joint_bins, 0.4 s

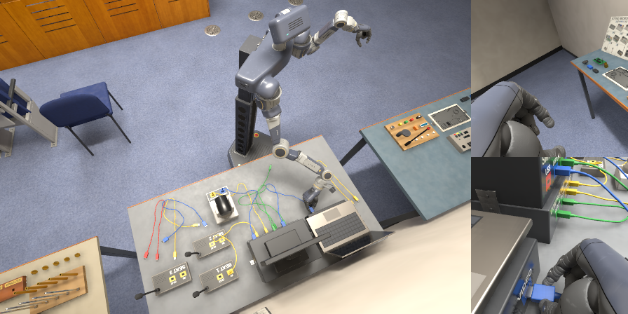R joints 27 42 -48 37 -19 -82 159, 557 -468 40, 44 -40 -80, -67 -74 0, 5, tips 10 34 123, 17 62 126, 6 45 63, -10 43 56, -22 42 51. L joints 79 60 -31 120 40 -102 43, 411 472 475, 47 2 -88, -61 -72 -34, 14, tips 15 -27 124, 15 -67 125, 6 -43 74, -10 -40 66, -22 -39 60. Torso joints 709. Base. Camera 307 -975 1477, -20 38 -90, 88 47 0

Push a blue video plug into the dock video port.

118 138 132 106 132 137 131 0 128 128 127 128 128 128 128 128 128 128 128 128 128 128 128 127 128 127 127 127 128 129 36 128 128 128 128 128 128 128 128 128 128 128 128 128 128 128 128 128 128 128
